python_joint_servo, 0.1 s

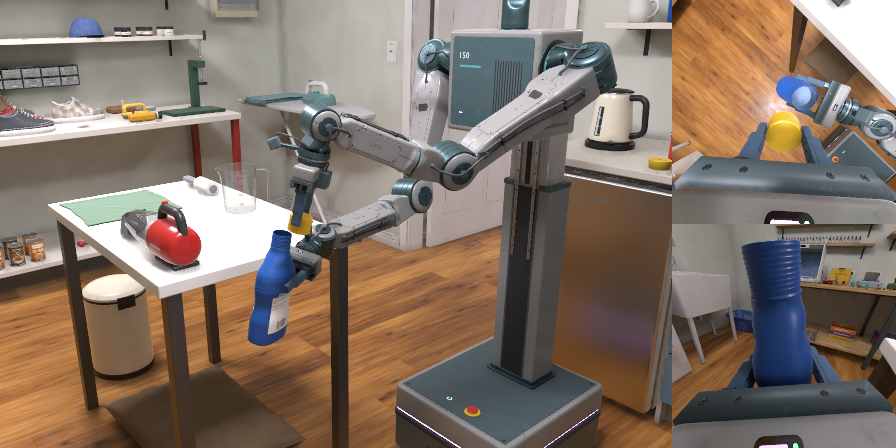R joints 23 -10 63 -118 17 -83, 797 -66 816, 92 35 -17, 38 -91 16, 66. L joints 55 -19 58 -5 -102 141, 770 5 983, 17 -15 -97, -79 -62 -4, 48. Torso joints 766. Camera 1521 1070 1389, -59 -74 -31, -78 63 -1
right.servo_j([0.398, -0.171, 1.093, -2.053, 0.300, -1.446])
right.gripper.move(0.066)
left.servo_j([0.961, -0.335, 1.013, -0.090, -1.787, 2.460])
left.gripper.move(0.048)
torso.move(0.766)

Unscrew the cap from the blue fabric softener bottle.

right.servo_j([0.410, -0.163, 1.041, -1.888, 0.108, -1.537])
right.gripper.move(0.055)
left.servo_j([0.883, -0.322, 1.124, -0.092, -1.721, 2.273])
left.gripper.move(0.038)
